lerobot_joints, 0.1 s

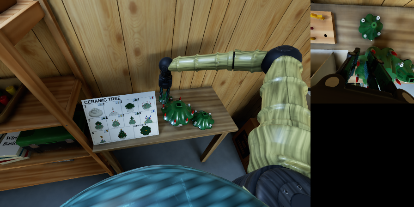R joints 92 53 70 102 86 71 -107, 741 -303 167, 2 -1 -100, -41 -91 0, 24. Torso joints 743. Base. Head -19 49. Camera 124 -27 848, 62 -21 -76, -32 -95 0
{"j1.pos": 92.2, "j2.pos": 53.3, "j3.pos": 69.8, "j4.pos": 101.9, "j5.pos": 86.2, "j6.pos": 71.3, "j7.pos": -106.6, "grip.pos": 21, "t1.pos": 743.4, "forward.pos": 0.0, "left.pos": 0.0, "turn_left.pos": 0.0, "pan.pos": -18.8, "tilt.pos": 49.3}

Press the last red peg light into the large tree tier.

{"j1.pos": 91.0, "j2.pos": 47.6, "j3.pos": 70.5, "j4.pos": 96.6, "j5.pos": 88.0, "j6.pos": 70.8, "j7.pos": -109.0, "grip.pos": 21, "t1.pos": 742.2, "forward.pos": 0.1, "left.pos": 0.0, "turn_left.pos": 0.0, "pan.pos": -18.6, "tilt.pos": 49.3}
